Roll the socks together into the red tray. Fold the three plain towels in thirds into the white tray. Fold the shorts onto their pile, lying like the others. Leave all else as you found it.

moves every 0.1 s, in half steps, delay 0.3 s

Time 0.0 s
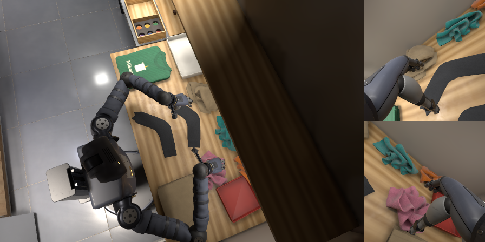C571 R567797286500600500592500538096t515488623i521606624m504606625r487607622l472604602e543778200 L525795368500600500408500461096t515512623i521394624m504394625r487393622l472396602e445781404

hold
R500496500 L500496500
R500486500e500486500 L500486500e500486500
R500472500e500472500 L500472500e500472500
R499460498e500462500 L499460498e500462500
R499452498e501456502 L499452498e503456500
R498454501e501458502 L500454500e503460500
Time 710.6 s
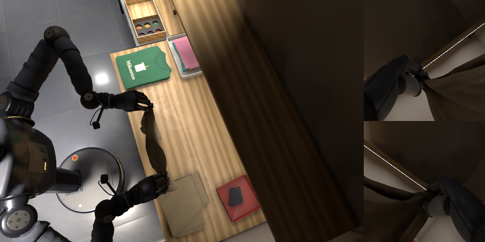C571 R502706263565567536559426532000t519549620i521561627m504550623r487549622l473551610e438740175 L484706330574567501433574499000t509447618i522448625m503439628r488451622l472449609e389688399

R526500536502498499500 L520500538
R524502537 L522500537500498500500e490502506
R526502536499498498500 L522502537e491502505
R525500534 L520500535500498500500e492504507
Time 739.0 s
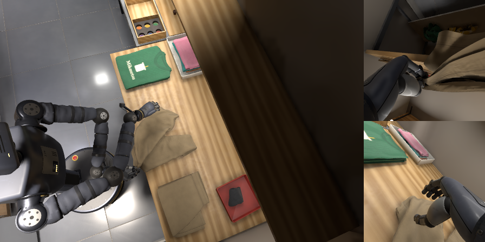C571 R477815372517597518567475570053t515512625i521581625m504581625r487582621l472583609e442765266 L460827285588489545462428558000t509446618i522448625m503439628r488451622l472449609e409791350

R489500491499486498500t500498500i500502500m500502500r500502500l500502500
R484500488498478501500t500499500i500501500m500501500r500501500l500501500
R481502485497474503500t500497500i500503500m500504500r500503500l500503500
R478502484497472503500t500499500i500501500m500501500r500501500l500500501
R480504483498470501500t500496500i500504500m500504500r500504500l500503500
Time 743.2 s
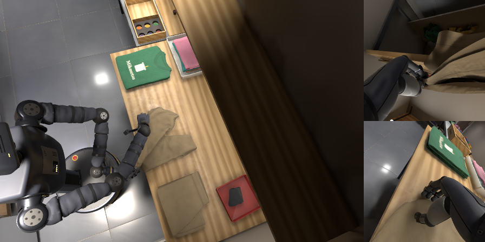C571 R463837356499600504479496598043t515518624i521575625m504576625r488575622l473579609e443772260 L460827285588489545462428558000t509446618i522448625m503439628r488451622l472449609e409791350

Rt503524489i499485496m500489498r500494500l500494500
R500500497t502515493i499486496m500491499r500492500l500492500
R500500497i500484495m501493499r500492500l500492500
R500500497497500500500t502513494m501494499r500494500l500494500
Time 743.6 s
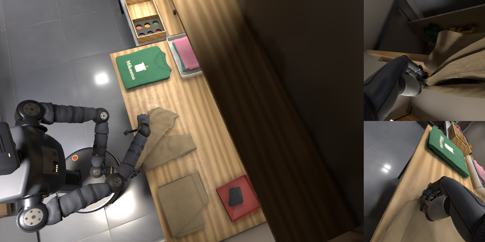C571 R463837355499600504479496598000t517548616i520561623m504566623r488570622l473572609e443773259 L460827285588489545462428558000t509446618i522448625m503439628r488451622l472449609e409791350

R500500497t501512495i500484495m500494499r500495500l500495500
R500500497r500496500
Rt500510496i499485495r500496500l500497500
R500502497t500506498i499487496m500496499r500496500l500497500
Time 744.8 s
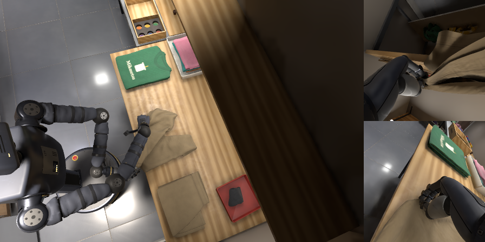C571 R463837354499600503479497598000t518548619i522560626m504559624r488556622l473558609e443772258 L460827285588489545462428558000t509446618i522448625m503439628r488451622l472449609e409791350

Ri501473488m501489495r500498500
Rt504526484l500498500
Rr500498500
hold
hold
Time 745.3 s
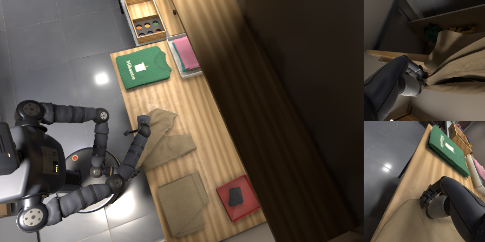C571 R463837354499600503479497598000t517549619i520561626m504558625r487554622l473555610e444772258 L460827285588489545462428558000t509446618i522448625m503439628r488451622l472449609e409791350

R500496500i498472488
R502490499503502500500
R504480499503504500500m501489495r500498500
R506474498503504500500t503527484l500499500
R507470496504504502500m501488495
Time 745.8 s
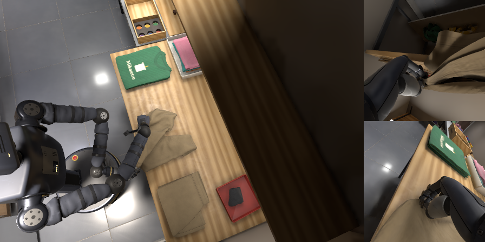C571 R463836354499600503479497598000t517549619i522560626m504558625r487553622l473554610e444772258 L460827285588489545462428558000t509446618i522448625m503439628r488451622l472449609e409791350

R507468496504504502500
R509466495506506500500i496474488r500498499l500499500e516482478
R509466492506506500500t504527483m500487494e516482476
R508468491507506502500t504527483i496473488e515488474
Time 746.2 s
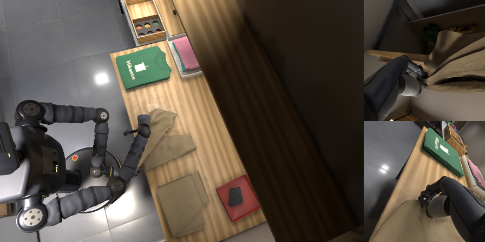C571 R464831353499600506482494598000t517549620i524559626m505558625r487552622l473553610e446771255 L460827285588489545462428558000t509446618i522448625m503439628r488451622l472449609e409791350

R511470491507506502500
R512470489506506500500l500499500
R514470488506506500500t505528482i497473487
R514472488506506500500r500499500
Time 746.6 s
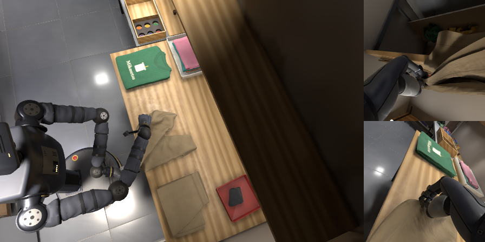C571 R466824352498599511487489599000t516549620i522559627m504557626r487550621l473553610e449767250 L460827285588489545462428558000t509446618i522448625m503439628r488451622l472449609e409791350

R512476489506506500500
R509482492506504500500
R506488495t505528482
R502494496501502502500
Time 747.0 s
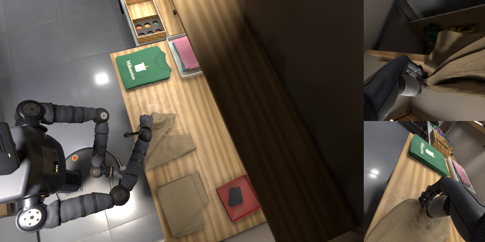C571 R469818350499599515491485599000t515549620i522558626m504557626r487550622l472552610e451766245 L460827285588489545462428558000t509446618i522448625m503439628r488451622l472449609e409791350

R502498499500502500500
R500500500
hold
hold
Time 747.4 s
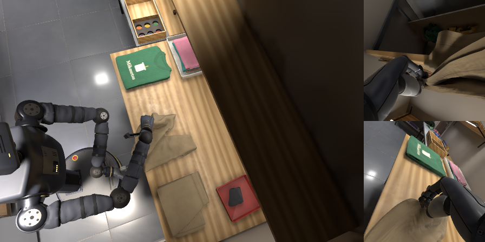C571 R470816349498599517493483598000t515549620i521558626m504557626r487550622l473552610e452765242 L460827285588489545462428558000t509446618i522448625m503439628r488451622l472449609e409791350

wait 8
R505492496502502499500
R509484492503504500500
R516472488506506500500
R522466486506508500500
R527460482507510499500
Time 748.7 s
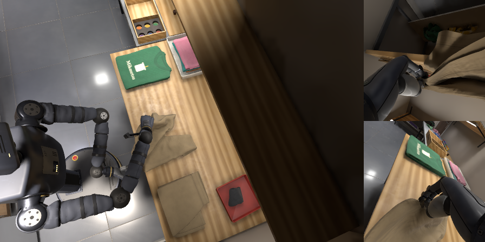C571 R471815349499599517493483598000t515549620i521558626m504557626r487550622l473552610e452765242 L460827285588489545462428558000t509446618i522448625m503439628r488451622l472449609e409791350

R528458481507512499500e511478470
R530462479507512499500e508482469
R530468476508512501500e508486472
R531474475508512501500
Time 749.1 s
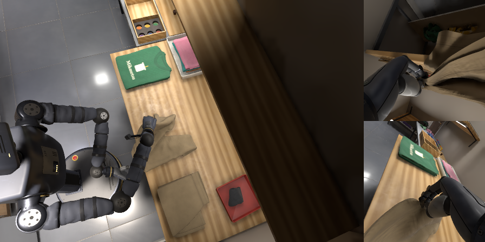C571 R475810346500598520498480598000t515549620i521558626m504557626r487550622l473552610e454763237 L460827285588489545462428558000t509446618i522448625m503439628r488451622l472449609e409791350

R533478474507512499500
R531486475507512499500
R533494474509512498500
R534500473509512498500
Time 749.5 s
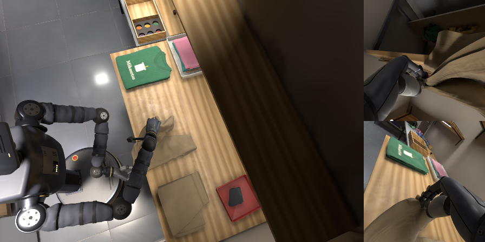C571 R482801341502596527508473596000t515549620i521558626m504557626r487550622l472552610e456759230 L460827285588489545462428558000t509446618i522448625m503439628r488451622l472449609e409791350

R536500471509514498500
R537500470506514498500
R537502470506514498500
R539504469507514496500m501487493
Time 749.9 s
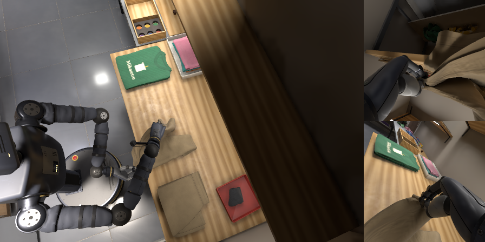C571 R490800336506595532516467593000t515549620i521558626m504557626r487550622l473552610e456760224 L460827285588489545462428558000t509446618i522448625m503439628r488451622l472449609e409791350

R539506466509514498500
R538504464509514498500
R538504464507516496500e497502476
R535506467507516496500i498473487e497500476
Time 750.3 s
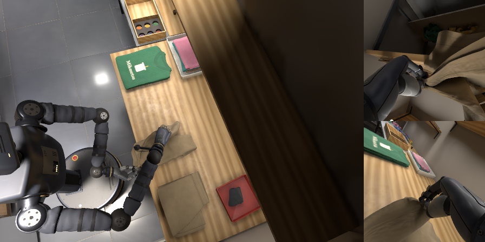C571 R498800330511593536525462589000t515549620i521558626m503557626r487550622l473552610e455762218 L460827285588489545462428558000t509446618i522448625m503439628r488451622l472449609e409791350

R534506465507514496500
R531508465506514498500
R529506467506514498500l500499500
R526510466507512496500
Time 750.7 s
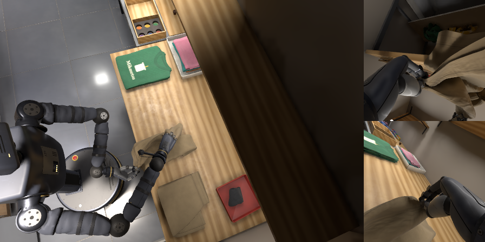C571 R507801323517590540534456583000t515549620i521558626m503557626r487550622l473552610e454763213 L460827285588489545462428558000t509446618i522448625m503439628r488451622l472449609e409791350

R527516464506512495500
R527522464505514496500
R525526465505514496500
R524530463505514496500
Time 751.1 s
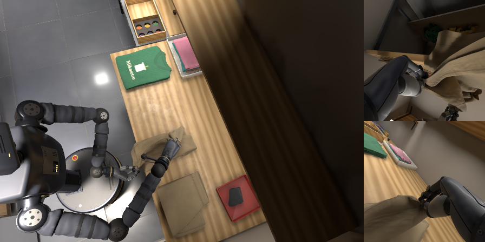C571 R513803315523588543541452577000t515549620i522557626m503557626r487550622l473551610e453765208 L460827285588489545462428558000t509446618i522448625m503439628r488451622l472449609e409791350

R522532465506514495500
R519534467506514498500
R519536470506512498500
R519536473505512496500
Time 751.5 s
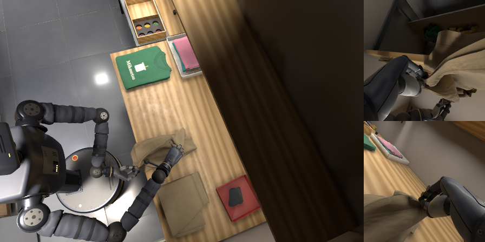C571 R519808308530585543547448571000t515549620i522557626m503557626r487550622l473551610e450770204 L460827285588489545462428558000t509446618i522448625m503439628r488451622l472449609e409791351

R517536477505512496500
R515536481503510497500
R512536484502508496500
R508528491500506497500
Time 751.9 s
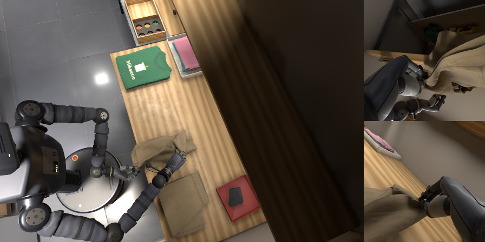C571 R524816301536583544552444564000t515549620i522557626m503557626r487550622l473551610e446778203 L460827285588489545462428558000t509446618i522448625m503439628r488451622l472449609e409791350

R505520493
R503508497500502500500
hold
hold
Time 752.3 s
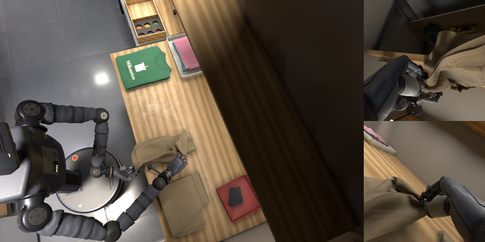C571 R526823298540581543555442560000t515549620i522557626m503557626r487550622l473551610e442785204 L460827285588489545462428558000t509446618i522448625m503439628r488451622l472449609e409791350

R500500500
hold
hold
R498494501 L498494501497498500500
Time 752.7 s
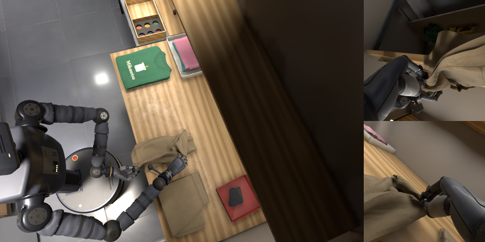C571 R527824297540581542555442560000t515549620i522557626m503557626r487550622l473551610e442785204 L460827285588489545462428558000t509446618i522448625m503439628r488451622l472449609e409791350

R497484505500498500500 L497486505494498500500
R495474510498496501500 L495476510492498499500
R492468512498496501500 L493470514489498499500
R489464518497496503500 L490466516486498499500
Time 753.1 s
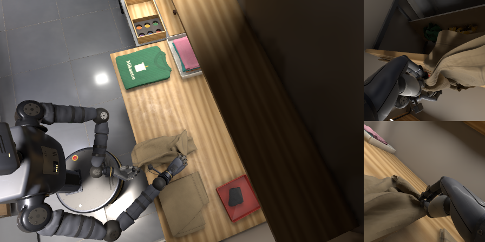C571 R526824298540581542555442560000t515549620i522557626m503557626r487550622l473551610e442785204 L460826285588490546461429559000t509446618i522448625m503439628r488451622l472449609e409791351

R487462519497494503500 L489466518486498499500
R487462522498494501500 L489466521486498499500
R487466522497494503500 L487470522485496498500
R487468525497494503500 L487474522485496498500
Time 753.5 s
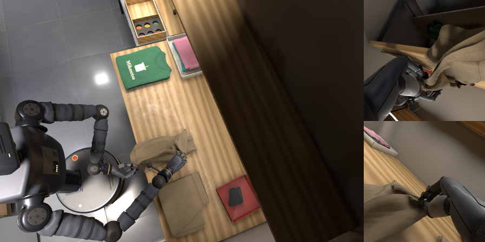C571 R525817301537583542554444563000t515549620i522557626m503557626r487550622l473551610e443783204 L459820288587494548460435564000t509446618i522448625m503439628r488451622l472449609e409790355

R485470526497494503500 L486478523483496499500
R484472527497494503500 L485480526483496499500e491492532
R482474529498494501500 L485480526482496497500
R482476531498494501500 L485482529482496497500
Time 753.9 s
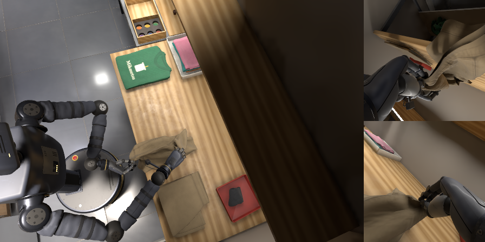C571 R522810306534584542552446566000t515549620i522557626m503557626r487550622l473551610e446779205 L456814293586499550458443570000t509446618i522448625m503439628r488451622l472449609e407789361

R481476533497494503500 L484484530482496497500
R482478534497494503500 L482486531483496499500
R482480534498494501500 L482486531483496499500
R482482534498494501500e511484519 L482488531483496499500
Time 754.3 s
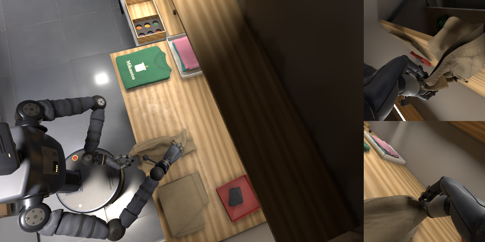C571 R518804312531585542549448569000t515549620i522556626m503557626r487550622l473551610e448776207 L453810299585505553455454577000t509446618i522448625m503439628r488451622l472449609e404788368

R482486531498494501500 L485492529485496498500
R487490525498496501500 L487494522489496496500
R490494516 L492498515493498498500
R497496508500498500500 L495498507
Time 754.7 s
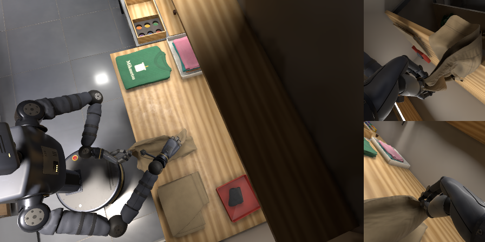C571 R514800319528586542547450572000t515550620i522556626m503557626r487550622l473551610e450773211 L449807306584511554453464581000t509446618i522448625m503439628r488451622l472449609e399788376

hold
hold
hold
hold
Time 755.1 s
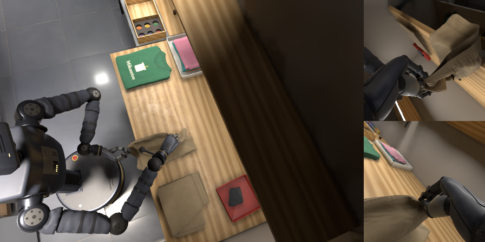C571 R512800323526587542546450574000t515550620i522556626m503557626r487550622l473551610e451772214 L447807308583512554451469582000t509446618i522448625m503439628r488451622l472449609e395787380

hold
L497502500498500501500
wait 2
L500498500
hold
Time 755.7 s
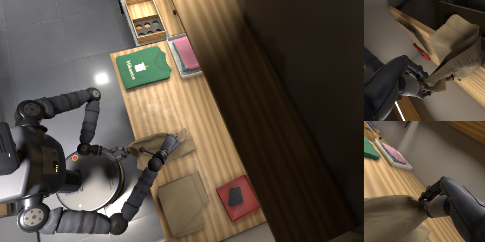C571 R512800323526587542546450574000t515550620i522556626m503557626r487550622l473551610e451772214 L447807308583513554451469582000t509446618i522448625m503439628r488451622l472449609e395787380

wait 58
R500502494500502500500 L499506496503500500500
R502506487 L501512492506500500500
R503514479502504499500 L501520486508502501500
R503518473503504497500 L501526483511502501500e511506479
R503522470503506497500 L501532480514504501500e512508474
